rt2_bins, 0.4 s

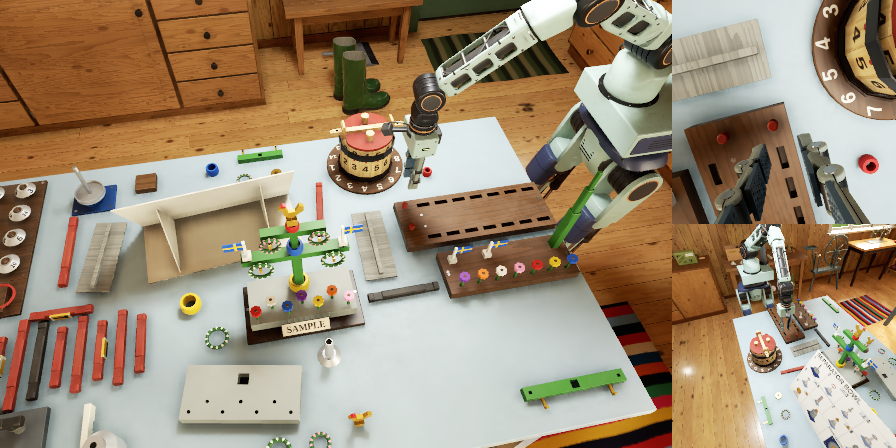R 611 55 115, 1 0 -100, 0 -100 0, 32. Base. Camera 973 871 1108, -11 -57 -81, -98 19 0

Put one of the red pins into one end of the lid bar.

0 134 140 90 128 132 127 196 128 128 128
